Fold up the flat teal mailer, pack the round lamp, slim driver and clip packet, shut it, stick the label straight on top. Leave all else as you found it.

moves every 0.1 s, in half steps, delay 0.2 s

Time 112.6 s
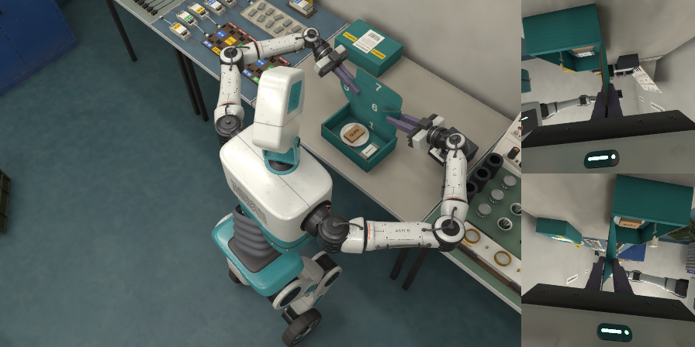C559 R583847506440534572423500436011e601825386 L559847535561534428576500564002e447822560

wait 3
L500500500500500500540
L500500500500500500540
L500500500500500500540
L500500500500500500540
L500500500500500500540
L500500500500498500540
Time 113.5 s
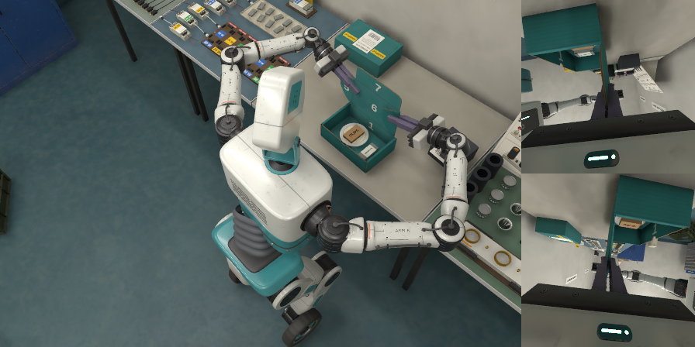C559 R583847506440534572423500436006e601825386 L559847535560534427577500564019e448823560

L500500500500498500519
hold
hold
hold
hold
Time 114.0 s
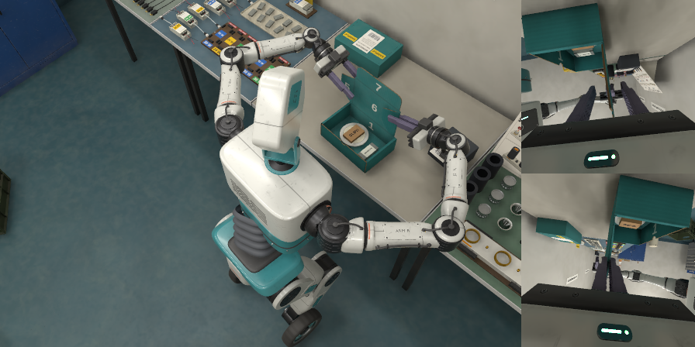C559 R583847506440534572423500436006e601825386 L559847535560534428577500564060e447823560

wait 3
L486500522
L463500555
L447500581
L444500591
Re501500502 L457500587e513494501
L477500578
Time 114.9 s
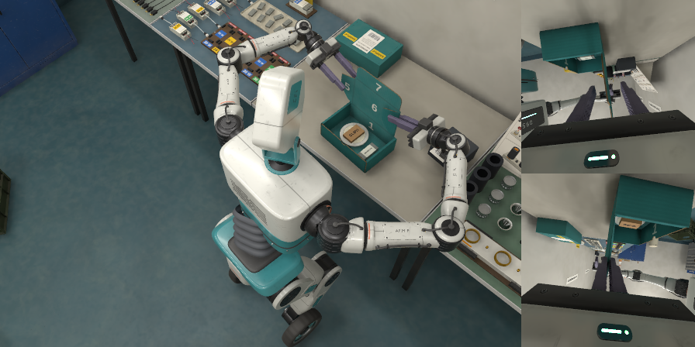C559 R583847506440534572423500436006e601825386 L550847550561534428576500565060e444823560

L508500563
L541500547
L554502513
L544500472
L515500452
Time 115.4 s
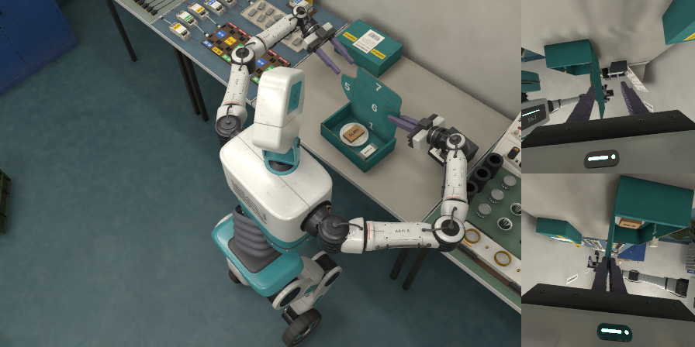C559 R583847506440534572423500436006e601825386 L553847565560534428577500564060e461823559

L485500454502500499500
L473500458
L473500455
L482500451
L491500450
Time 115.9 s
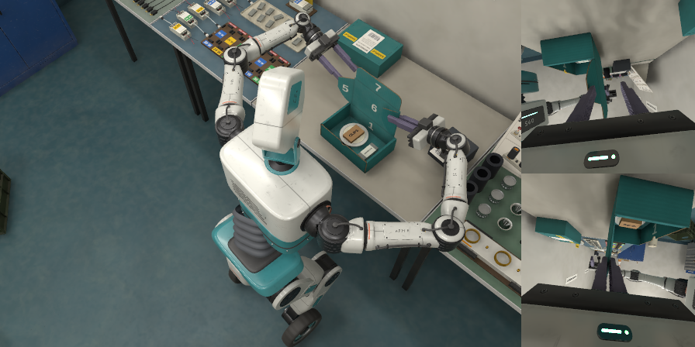C559 R582847506439534572424500435006e601825386 L551847554561534428577500564059e450823560

L504500450e478494501
L518500450e496492501
L534500451
L548500451
L544500462
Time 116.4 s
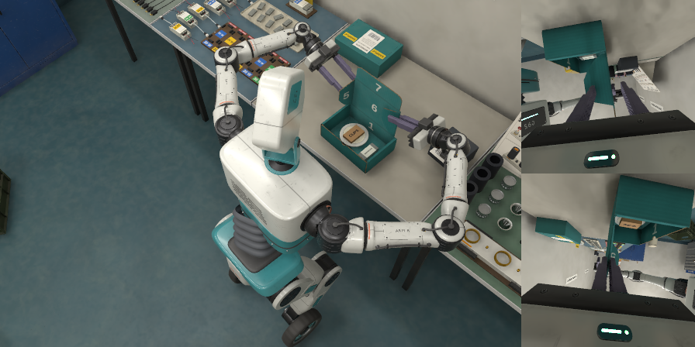C559 R583847506439534572424500436006e601825386 L553847540560534428577500564060e443822560

L523500484
L506500498
hold
hold
L500500500500500500460
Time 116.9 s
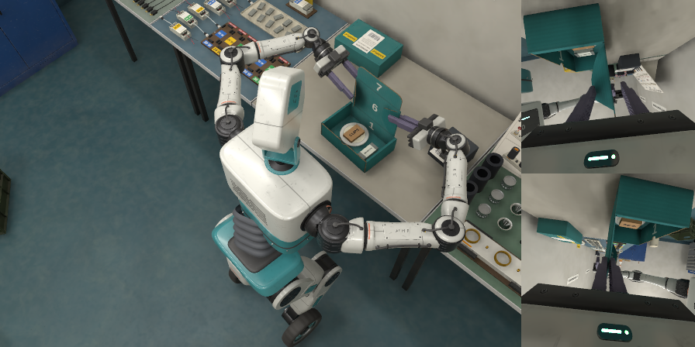C559 R583847506440534573423500436006e601825386 L559847535560534428577500564060e447822560

L500500500500500500460
L500500500500498500460
L501500502500498500460
hold
L502500499500500500497
hold
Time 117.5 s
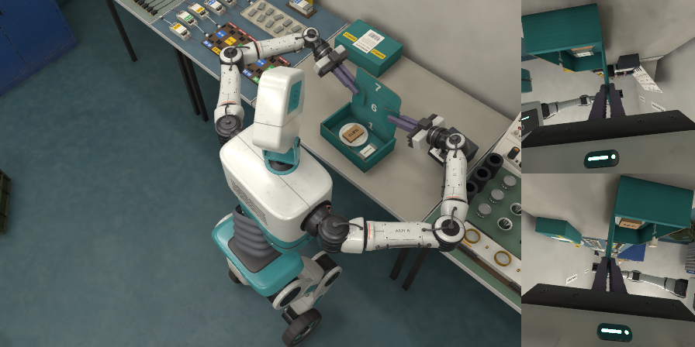C559 R582847506439534572424500435006e601825386 L559847535560534428577500564007e447822560

hold
L500500500
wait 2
R495502496505502494500 L495500496507498493500
R486502488514502482500 L486502488516498481500
R480504482521502475500 L480504482521498475500
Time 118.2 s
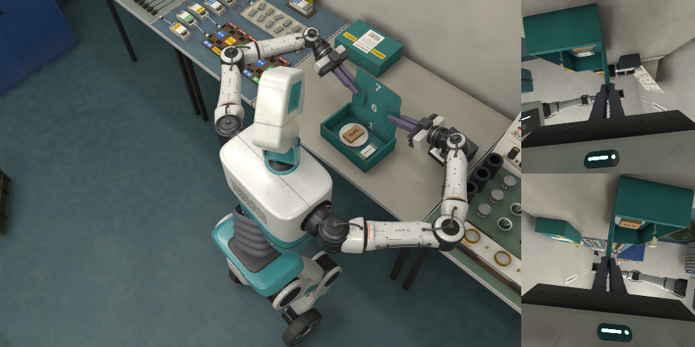C559 R582847506439534572424500435006e601825386 L559847535560534427577500563006e447822560

R479506481523502474500 L480506482522498472500
R480508482525502473500 L480508482524498471500
R478510483523502474500 L480510482522498472500
R481512484523502474500 L481512484522498472500
R481514484523500474500 L481514484523498474500
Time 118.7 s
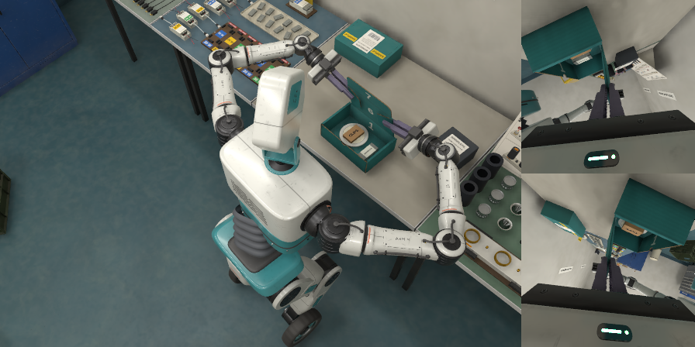C559 R577848502447533578427529438006e599827375 L554848530567533434574471561006e435825559

R482516486523500474500 L482516486523498474500
R482518486523502474500 L482518486522498472500
R482520486523502474500 L484520487522500472500
R484520487521500475500 L484520487522500472500
R486522488523500477500 L485522489520498473500
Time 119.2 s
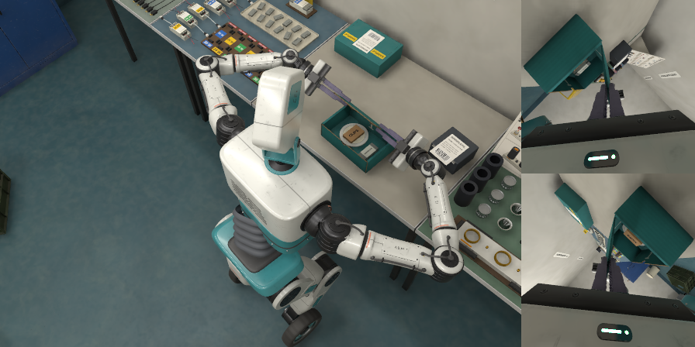C559 R572852497456527586441563450006e596833363 L548852526576527441560437550006e421828555

R486522488523500477500 L485524489520498473500
R490518493517500483500 L490518493516500481500
L496508498507500493500
R500502500
R500500500500502503500
